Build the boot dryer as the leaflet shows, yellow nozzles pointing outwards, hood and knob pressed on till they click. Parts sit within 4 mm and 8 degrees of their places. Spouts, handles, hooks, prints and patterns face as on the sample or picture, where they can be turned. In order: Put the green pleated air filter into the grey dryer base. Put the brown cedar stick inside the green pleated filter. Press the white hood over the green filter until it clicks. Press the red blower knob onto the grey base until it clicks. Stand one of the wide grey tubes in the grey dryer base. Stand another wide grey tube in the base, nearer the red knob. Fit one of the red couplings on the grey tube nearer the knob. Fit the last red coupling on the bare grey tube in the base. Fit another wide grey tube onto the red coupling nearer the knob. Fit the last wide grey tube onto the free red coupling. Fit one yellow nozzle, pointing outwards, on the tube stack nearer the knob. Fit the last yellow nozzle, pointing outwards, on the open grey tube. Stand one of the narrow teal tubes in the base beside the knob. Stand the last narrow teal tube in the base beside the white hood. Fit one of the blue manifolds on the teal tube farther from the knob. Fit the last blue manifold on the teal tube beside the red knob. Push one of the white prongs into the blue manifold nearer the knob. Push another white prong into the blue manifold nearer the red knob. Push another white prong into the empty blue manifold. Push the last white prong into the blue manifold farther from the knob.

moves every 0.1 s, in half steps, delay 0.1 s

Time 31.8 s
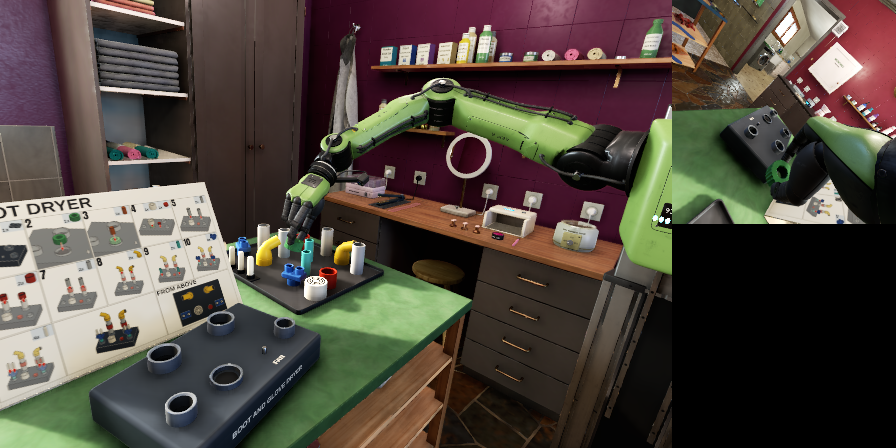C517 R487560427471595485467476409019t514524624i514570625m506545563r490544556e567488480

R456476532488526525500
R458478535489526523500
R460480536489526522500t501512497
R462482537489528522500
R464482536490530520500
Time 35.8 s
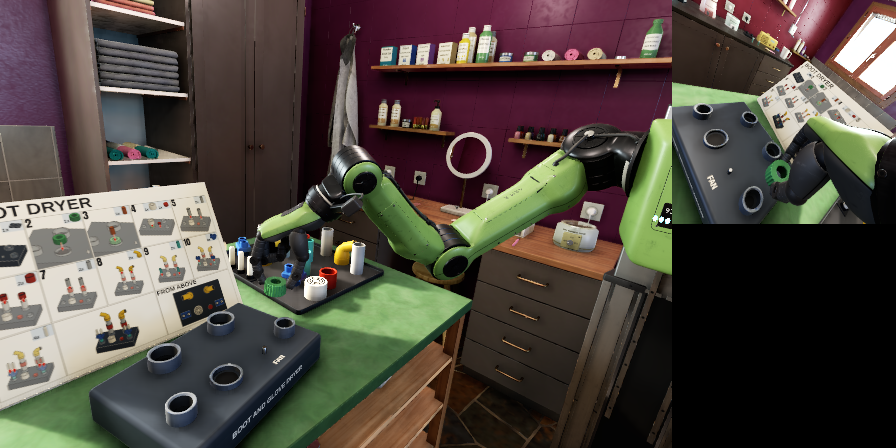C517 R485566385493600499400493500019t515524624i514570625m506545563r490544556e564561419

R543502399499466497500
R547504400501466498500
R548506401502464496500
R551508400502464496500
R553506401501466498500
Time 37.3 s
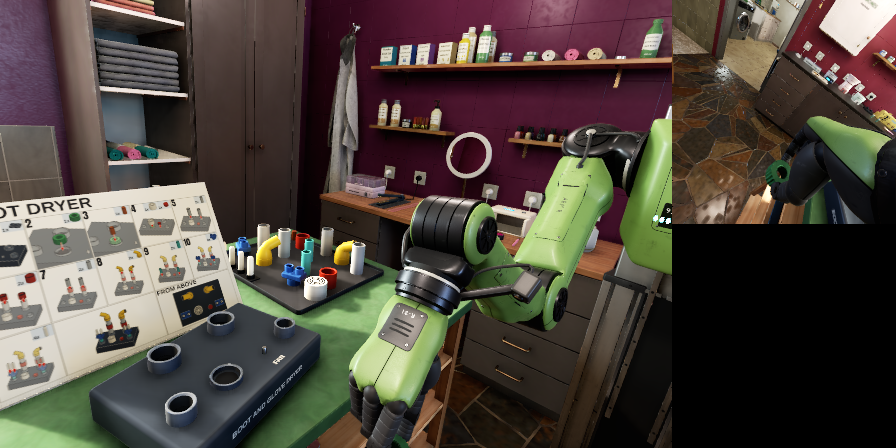C517 R524573317500600500438500421019t515524624i514570625m506545563r490544556e585561377

hold
hold
B501500499
B507500491
B517500475
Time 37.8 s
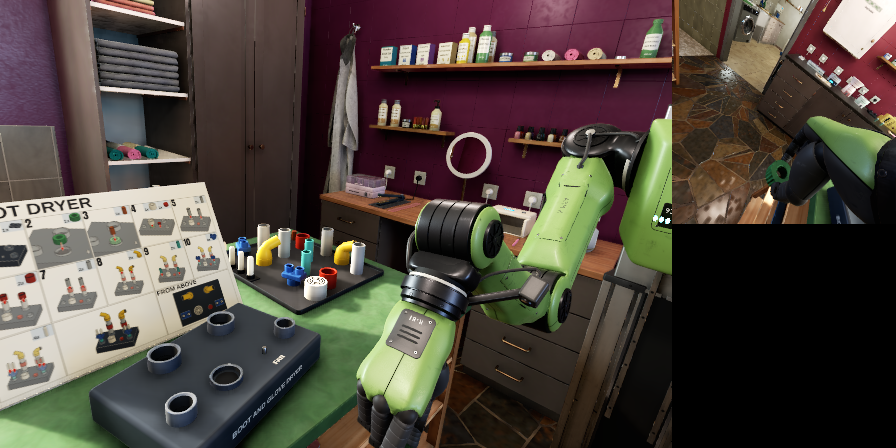C517 R525574316500600500439500421019t515524624i514570625m506545563r490544556e586561377

R496502500 B529499457
B539498443
R495504502 B546497435
B548497432
Rt501512497 B546497435
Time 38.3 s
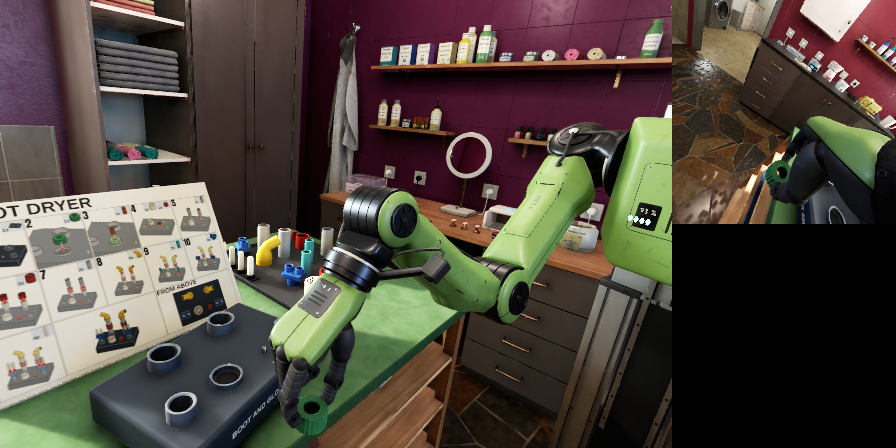C517 R499574332500600500427500431019t515524624i514570625m506545563r490544556e569561383

B541498443
B532499455
R503498499 B520499471
B508500487
R505494498
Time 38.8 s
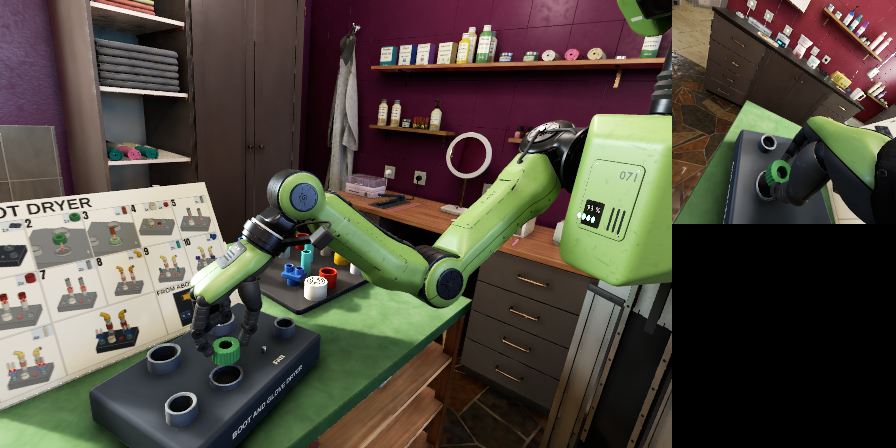C517 R471574356501600500416501446019t515524624i514570625m506545563r490544556e550561392

hold
hold
hold
hold
hold
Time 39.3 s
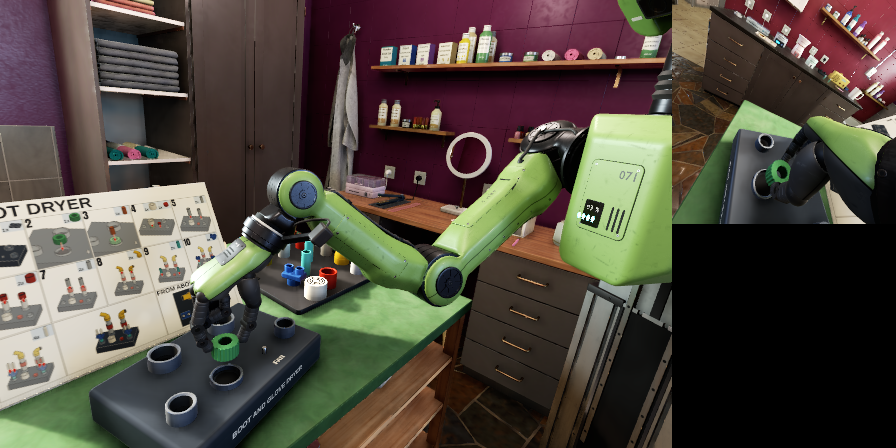C517 R472574356500600500416500446019t515524624i514570625m506545563r490544556e550561392

hold
R501508498503498499500
R501516498504496497500
R503522499504496497500
R503526499
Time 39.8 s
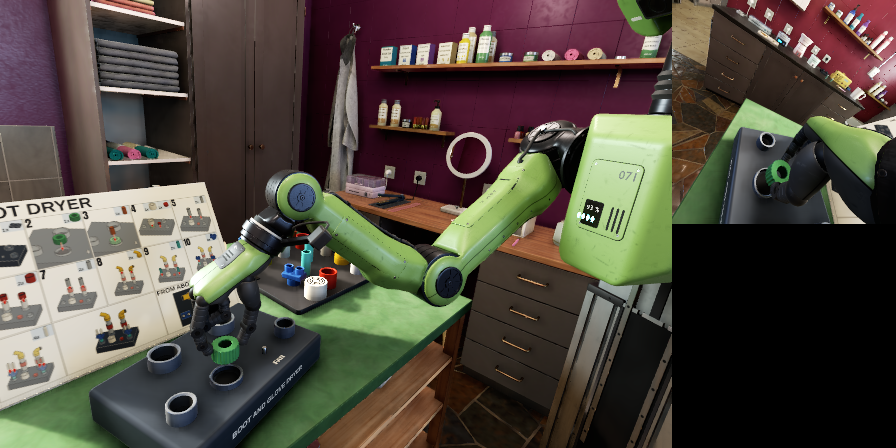C517 R472575356501600501416502445019t515524624i514570625m506545563r490544556e550561392

R503524499
R500518500
hold
hold
R500500500
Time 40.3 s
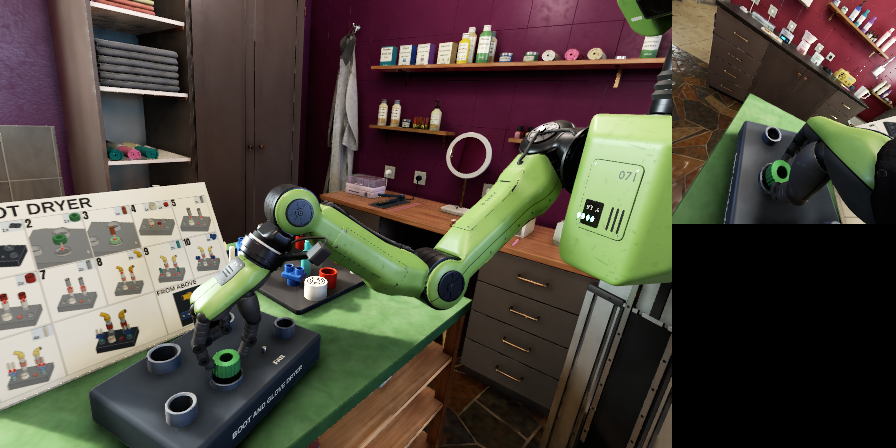C517 R472580356502600502417502444019t515524624i514570625m506545563r490544556e551563393

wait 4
R503502499499500502500
R503504499498498504500
R503506499
R500508500
R498510499500500500500
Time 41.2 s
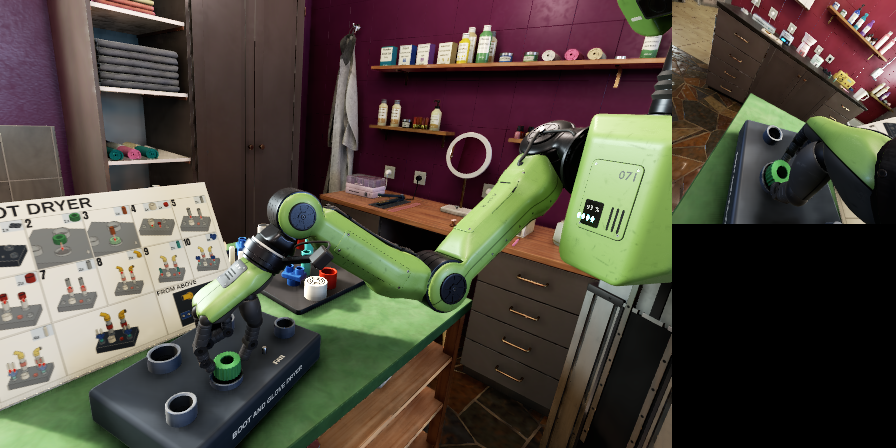C517 R472581356500600502417501444019t515524624i514570625m506545563r490544556e552564393

R500510500
R500510500
R500510500
R500510500
R500508500
